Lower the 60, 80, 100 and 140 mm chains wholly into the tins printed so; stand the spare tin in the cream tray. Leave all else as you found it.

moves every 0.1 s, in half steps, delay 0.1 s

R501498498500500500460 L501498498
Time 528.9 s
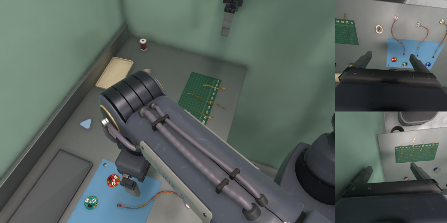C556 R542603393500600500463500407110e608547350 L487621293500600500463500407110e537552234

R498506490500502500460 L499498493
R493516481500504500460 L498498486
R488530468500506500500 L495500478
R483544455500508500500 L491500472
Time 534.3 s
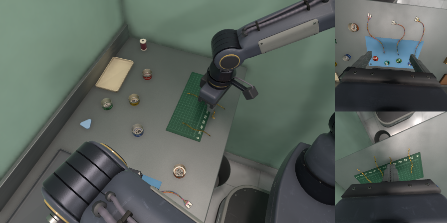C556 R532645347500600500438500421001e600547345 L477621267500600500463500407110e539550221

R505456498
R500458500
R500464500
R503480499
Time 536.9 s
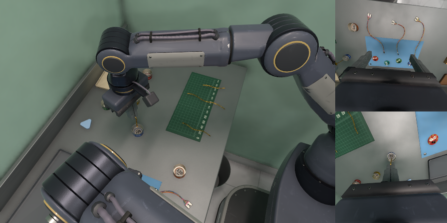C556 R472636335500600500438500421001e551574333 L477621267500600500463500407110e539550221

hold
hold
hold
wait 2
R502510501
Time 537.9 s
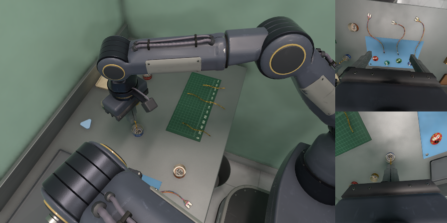C556 R473644335500600500438500421001e551574333 L477621267500600500463500407110e539550221

R506534501
R505526498
R503518497500500500515
R503508499
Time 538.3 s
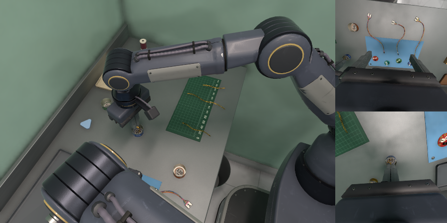C556 R473649335500600500438500421001e550575334 L477621267500600500463500407110e539550221

hold
hold
hold
hold
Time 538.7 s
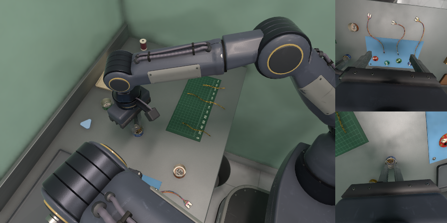C556 R474650335500600500438500421016e550575334 L477621267500600500463500407110e539550221

hold
hold
R514488508500496500512
R529480519500494500500
R547476537499490502500
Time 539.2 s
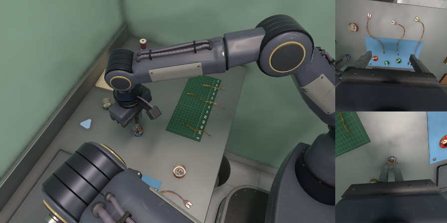C556 R476648337500600500440500420021e553572336 L477621267500600500463500407110e539550221

R562480548500486500500
R576482560500482500500
R581488563500480500500
R588492568500480500500
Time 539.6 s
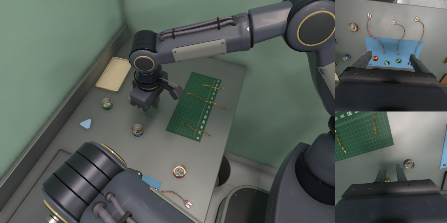C556 R491644349500600500450500413028e566562344 L477621267500600500463500407110e539550221

R587498565500480500500
R586500567500480500500
R586504567501480498500
R586506567501480498500
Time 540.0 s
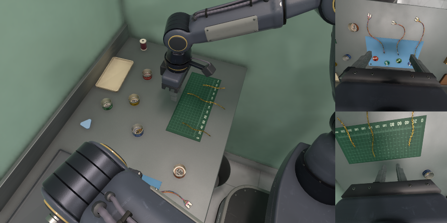C556 R511645365500600500466500406028e581556351 L477621267500600500463500407110e539550221

R585510564500482500500
R577512559500484500500
R562512548501486498500
R544512533501490498500
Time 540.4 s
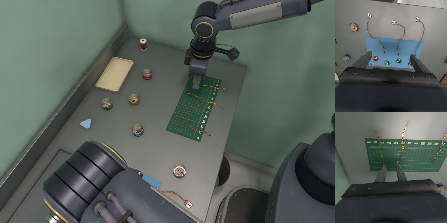C556 R525647376500600500476500403028e592553355 L477621267500600500463500407110e539550221

R530510522500492500500
R517506512
hold
hold
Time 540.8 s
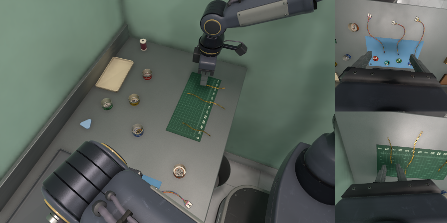C556 R529649379500600500479500402028e594553356 L477621267500600500463500407110e539550221

hold
hold
R502510496
R500520496
R501524498
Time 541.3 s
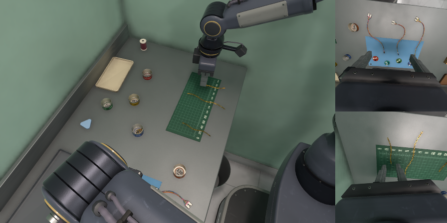C556 R529651379500600500479500402028e593554356 L477621267500600500463500407110e539550221

R501522498
R501518498
R501510498
R503504499
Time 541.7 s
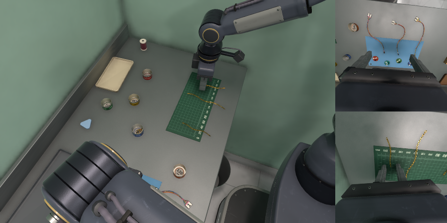C556 R528655379500600500479500402028e591555357 L477621267500600500463500407110e539550221

R503500499
hold
R503500499500500500472
hold
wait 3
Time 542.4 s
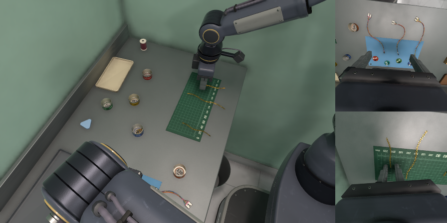C556 R529655379500600500479500402005e592555357 L477621267500600500463500407110e539550221

hold
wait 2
R508492497
R515484496501500503500
R525474494
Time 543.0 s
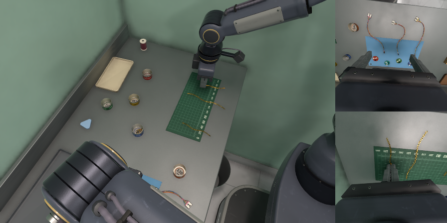C556 R530655378500600500479500402001e594554356 L477621267500600500463500407110e539550221

R532470492501500503500
R538466493501500503500
R543464493500500504500
R541464492500500504500
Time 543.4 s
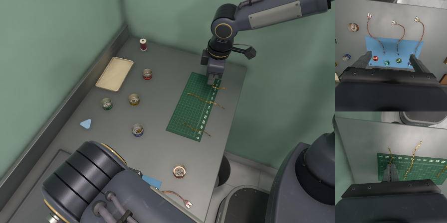C556 R536648377497600501479500402001e604549353 L477621267500600500463500407110e539550221

R536464492500500504500
R527464493501500503500
R520466496501500503500
R512460499501500503500
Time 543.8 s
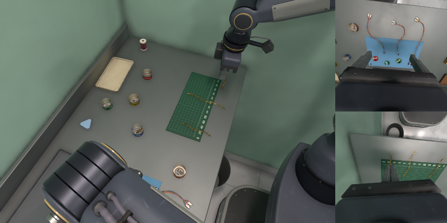C556 R543640376494600501479500402001e613547350 L477621267500600500463500407110e539550221

R505454498500500504500
R501456498
R501464498501500503500
R501480498
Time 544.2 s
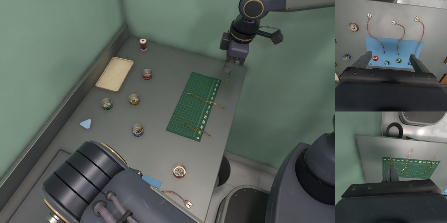C556 R544632376492600502479500402001e618546347 L477621267500600500463500407110e539550221

hold
R500498500
hold
hold
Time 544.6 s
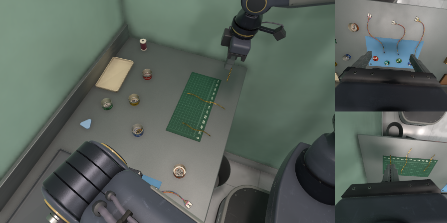C556 R544630376491600502479500402001e618546347 L477621267500600500463500407110e539550221

hold
hold
R496500498
R486498496
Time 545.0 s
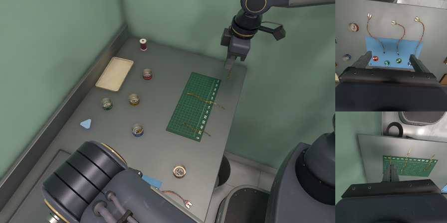C556 R543631376491600502479500402001e618546347 L477621267500600500463500407110e539550221

R468498492
R452498489
R433498488501500503500
R419498485
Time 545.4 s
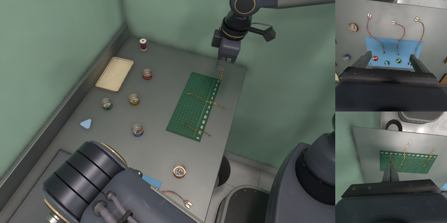C556 R533630374491600502479500402001e610547350 L477621267500600500463500407110e539550221

R408500485500500504500
R404498483502500505500
R404498483
R403498483500500504500
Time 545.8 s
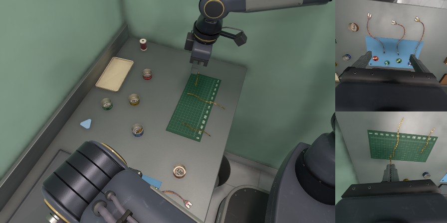C556 R513630371489599503479500402001e594551352 L477621267500600500463500407110e539550221

R400498484500500504500
R402498484502500505500
R403498483
R404498483500500504500
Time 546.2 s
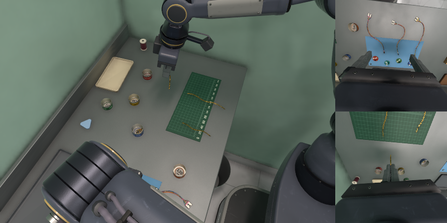C556 R491630367486599503479500402001e576559351 L477621267500600500463500407110e539550221

R409498483500500504500
R413498485502500505500
R425498486
R441498489
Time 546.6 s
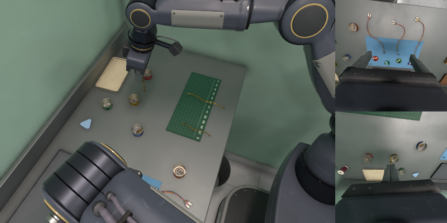C556 R471630364484599504479500402001e560570347 L477621267500600500463500407110e539550221

R463500494
R482500496501500503500
R495498498
hold
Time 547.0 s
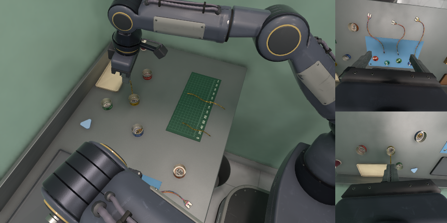C556 R467630363483598504479500402001e554575346 L477621267500600500463500407110e539550221

hold
hold
hold
hold
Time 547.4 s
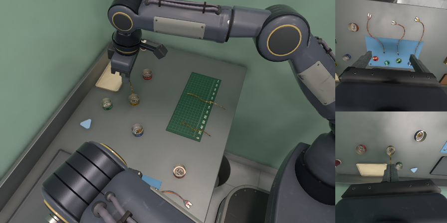C556 R467630363483598504479500402001e554575346 L477621267500600500463500407110e539550221

hold
hold
R503510499
R503524499
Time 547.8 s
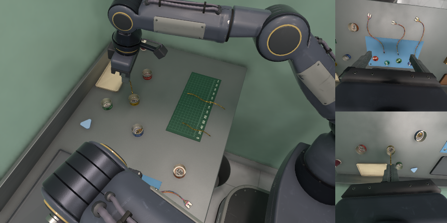C556 R467631363483598504479500402001e554575346 L477621267500600500463500407110e539550221

R503536499
R503542499
R505546498
R507546499
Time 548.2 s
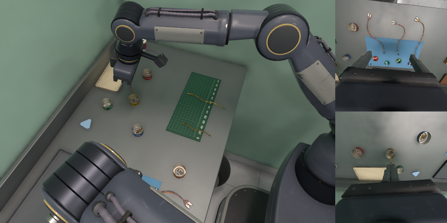C556 R467640363483598504479500402001e555576347 L477621267500600500463500407110e539550221

R507538499
R504534500
R503526499
R503516499500500500515
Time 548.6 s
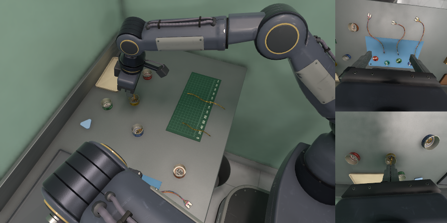C556 R468648363483598504479500402001e555576348 L477621267500600500463500407110e539550221

R503508499
hold
R503498499
hold
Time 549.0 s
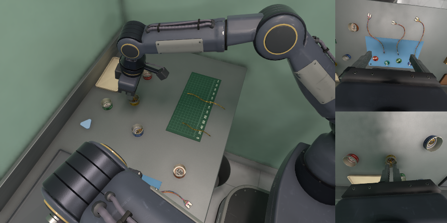C556 R468649363483598504479500402016e554577348 L477621267500600500463500407110e539550221

hold
hold
hold
hold
R514488493498504499512
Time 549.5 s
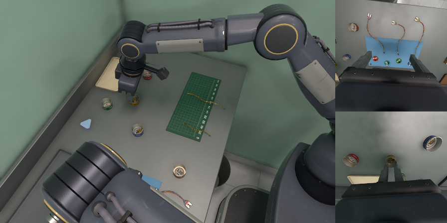C556 R468649363483599504479500402016e555577348 L477621267500600500463500407110e539550221

R529478484497508497500
R551472475498510495500
R568478465497514492500
R583486456496518489500e553448495
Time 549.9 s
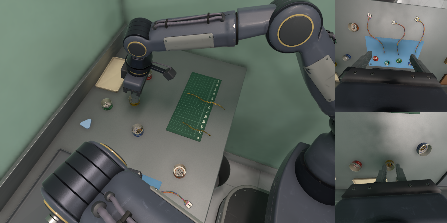C556 R480644357488599503470499405028e562568347 L477621267500600500463500407110e539550221

R591494449496520489500e553450495
R595502449496520489500
R595508450496520489500
R583514456496518489500
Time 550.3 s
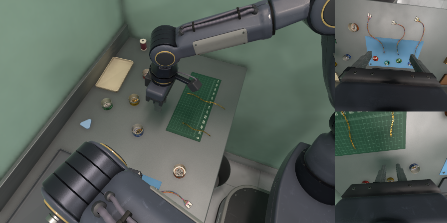C556 R500645346495600502456500410028e574557345 L477621267500600500463500407110e539550221

R570518461495514491500
R549518474496510494500
R532514483498508495500
R517506492
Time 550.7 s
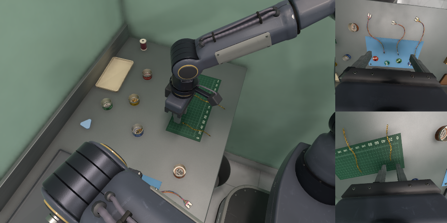C556 R508649341499600500450500413028e579554344 L477621267500600500463500407110e539550221

R506502496
hold
hold
R503508499
R503520499
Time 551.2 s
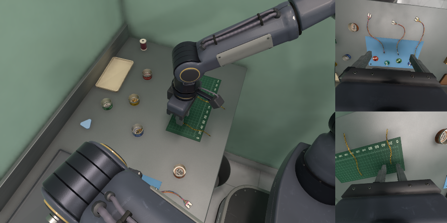C556 R509649341500600500450500414028e578554344 L477621267500600500463500407110e539550221

R503524499
R503522499
R501518498
R500510500
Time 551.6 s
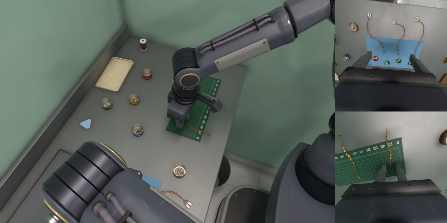C556 R509655341500600500450500414028e576555344 L477621267500600500463500407110e539550221

R502504501
hold
hold
R503500499500500500472
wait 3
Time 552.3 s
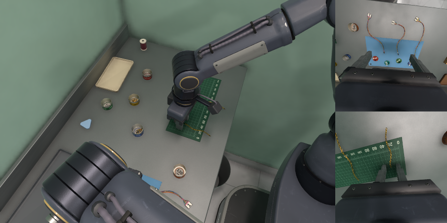C556 R509655341500600500450500414028e576555344 L477621267500600500463500407110e539550221

hold
hold
hold
hold
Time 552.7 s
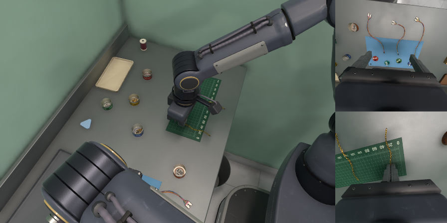C556 R509655341500600500450500414001e576555344 L477621267500600500463500407110e539550221

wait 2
R506492496
R514484493501500503500
R521476487
R528470486503500503500
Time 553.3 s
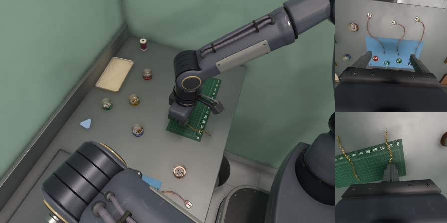C556 R511653340499600500450500414001e579553343 L477621267500600500463500407110e539550221

R535462481502500505500
R539458476502500505500
R542456475503500503500
R543456478503500503500
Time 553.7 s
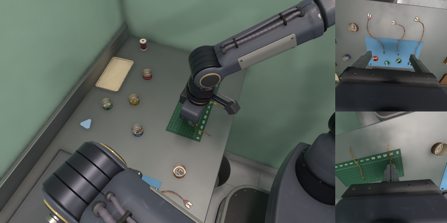C556 R519644335495600502450500414001e590548342 L477621267500600500463500407110e539550221

R539458480503500503500
R532462482503500503500
R522466486501500503500
R517468490501500503500
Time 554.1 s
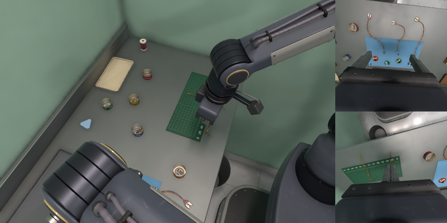C556 R526637331493600504450500414001e601545341 L477621267500600500463500407110e539550221

R511462494503500503500
R505456498503500503500
R500456500501500503500
R500466500501500503500
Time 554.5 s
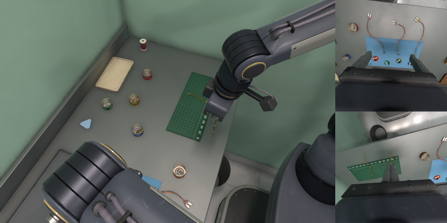C556 R527629331490599506450500414001e606544341 L477621267500600500463500407110e539550221

R501480498
R503492499
hold
hold
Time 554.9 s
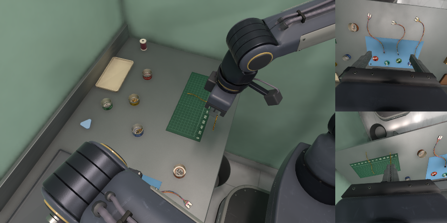C556 R527625330489599506450500414001e607544341 L477621267500600500463500407110e539550221

hold
hold
hold
hold
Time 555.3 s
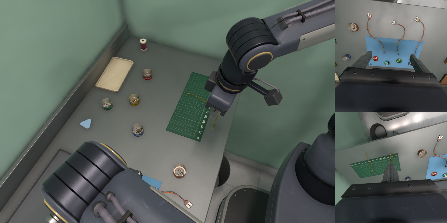C556 R527625331489599506450500414001e607544341 L477621267500600500463500407110e539550221

hold
R498498505
R490498513
R480500526502500501500
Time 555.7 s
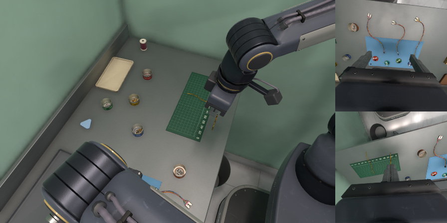C556 R527625331489599506450500414001e606544341 L477621267500600500463500407110e539550221

R469498539501500503500
R458498554501500503500
R449498565503500503500
R443500573502500505500
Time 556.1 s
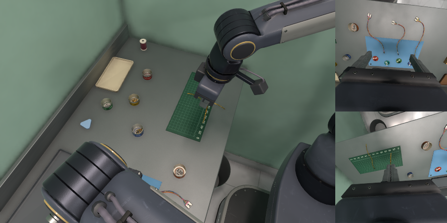C556 R517625343488599507450500414001e600546342 L477621267500600500463500407110e539550221

R439498578502500505500
R438498580504500506500
R439498578
R438498580505500504500
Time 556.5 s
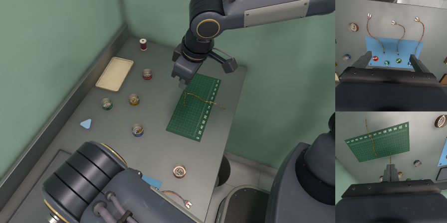C556 R505625357485599508450500413001e589550345 L477621267500600500463500407110e539550221

R436498579504500506500
R437498577
R440498576502500505500
R442498575504500506500
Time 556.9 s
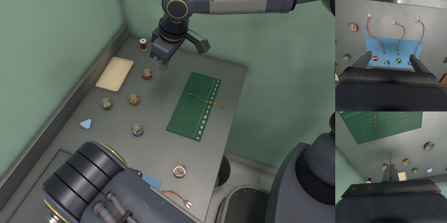C556 R490625376482598510450500413001e576558350 L477621267500600500463500407110e539550221

R445498569
R454498558503500503500
R465498544503500503500
R476498529
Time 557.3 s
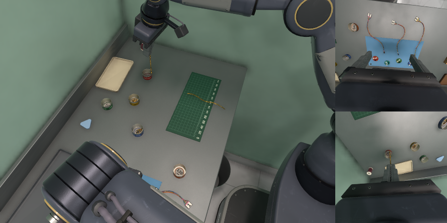C556 R480625388480597511450500413001e565569354 L477621267500600500463500407110e539550221

R486498516
R495498506
hold
hold
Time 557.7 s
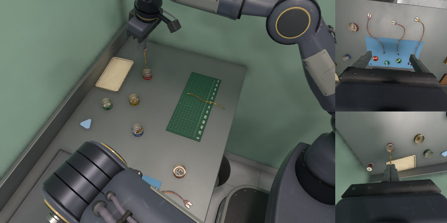C556 R477625392479597512450500413001e562572354 L477621267500600500463500407110e539550221

R503498499
hold
hold
hold
